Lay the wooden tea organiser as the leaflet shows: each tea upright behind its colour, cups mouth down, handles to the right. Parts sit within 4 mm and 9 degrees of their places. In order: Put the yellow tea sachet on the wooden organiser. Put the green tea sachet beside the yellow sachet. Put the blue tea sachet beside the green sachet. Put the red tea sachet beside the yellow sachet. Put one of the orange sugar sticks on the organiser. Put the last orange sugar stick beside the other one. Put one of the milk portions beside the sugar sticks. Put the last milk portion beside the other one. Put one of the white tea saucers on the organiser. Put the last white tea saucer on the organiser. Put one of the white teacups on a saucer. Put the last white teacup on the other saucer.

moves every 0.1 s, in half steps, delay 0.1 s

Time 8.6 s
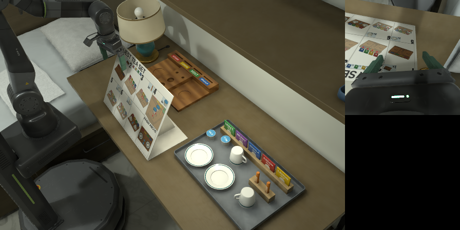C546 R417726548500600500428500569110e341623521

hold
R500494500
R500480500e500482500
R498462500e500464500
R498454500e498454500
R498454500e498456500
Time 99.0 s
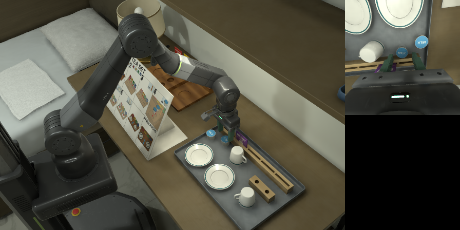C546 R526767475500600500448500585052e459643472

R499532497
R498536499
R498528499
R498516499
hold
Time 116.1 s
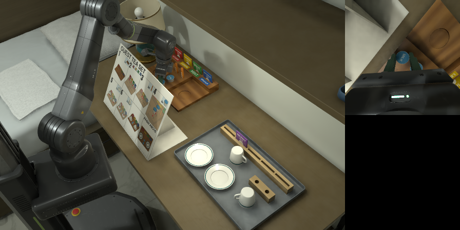C546 R460770562480598503519501598037e426644516

hold
hold
hold
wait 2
R504476497
R507452495501500498540
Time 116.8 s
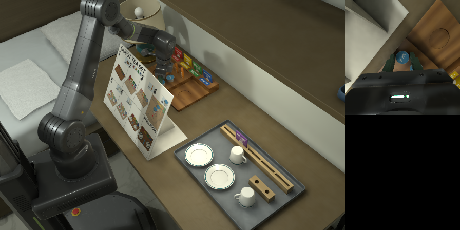C546 R460770562480598503519501598042e426644516

R512428495501500498540
R514414492500498500540
R520404484501498498540
R525402468501498498540
R533416445499498497540
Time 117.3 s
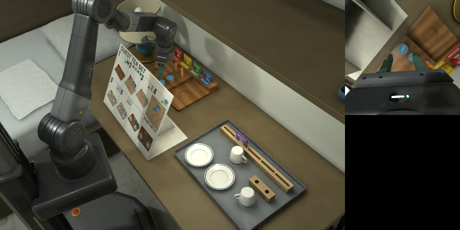C546 R465748559482598504518500598076e422632504

R539438426499498497528
R544466410499498497500
R544486401499496497500
R543498398
R543504398499498497500
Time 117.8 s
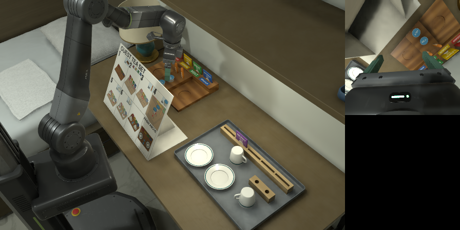C546 R475737540484599503516500599110e423626493

R543506398500496496500
R542506397
R542504397499496497500
R543504398498496495500
R542506400
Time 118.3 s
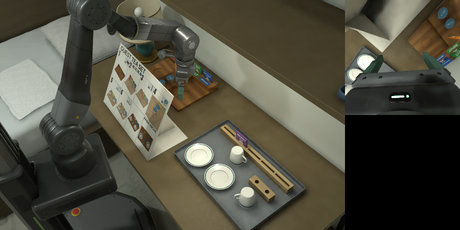C546 R487738513486599503512499599110e428624481

R542506400497496496500
R543506398497496496500
R543506398500496496500
R542506400500496496500
R542506400498496495500
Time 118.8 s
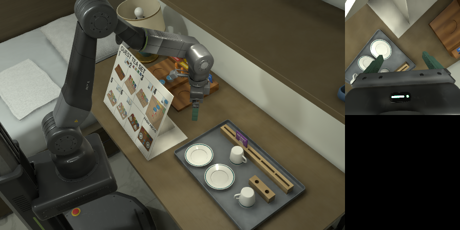C546 R501740483489599503509498600110e436624469

R542506400
R542504400497498496500
R543504398498496495500
R541506399
R542506400499496497500
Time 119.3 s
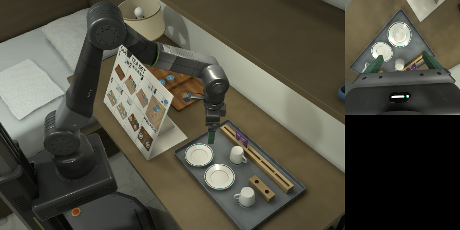C546 R511742458493600502506499600110e442627460

R542506400497496496500
R542504400498496495500
R541504402
R542506400497498496500
R541506402497496496500
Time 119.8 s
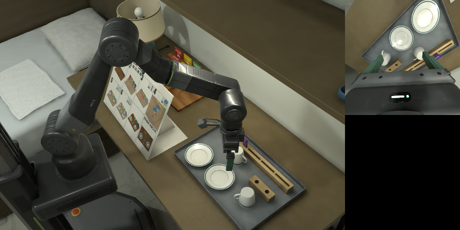C546 R523744431495600501503499600110e451633448

R538508411
R532512426499498497500
R520522461
R506532501499498497500
R491542545497498496500
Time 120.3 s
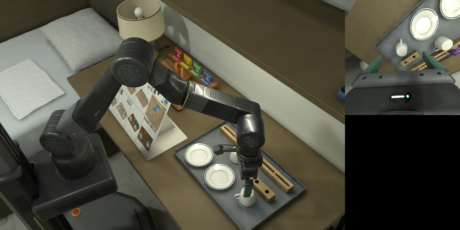C546 R533749410497600501500499600110e461642438

R479546573497498496500
R473548588499498497500
R473548586
R473550565501498498500
R472548542
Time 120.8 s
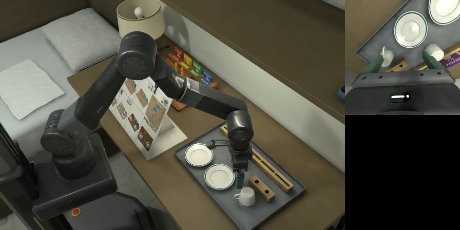C546 R528762430499600500498500600110e461642448

R477536521501500498500
R484524507
R490512501
R493506501
hold
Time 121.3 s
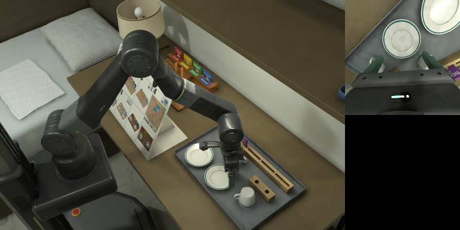C546 R524770433500600500498500600110e463643449

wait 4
R498498503
hold
hold
hold
R489516499
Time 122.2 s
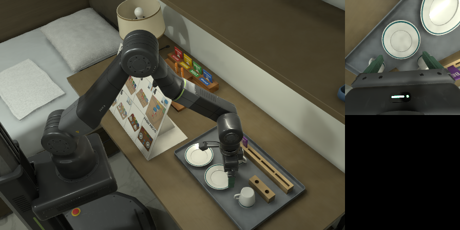C546 R524770434500600500498500600110e463643449

R482532499
R481536501498500499500
R483528502
R488516500
hold
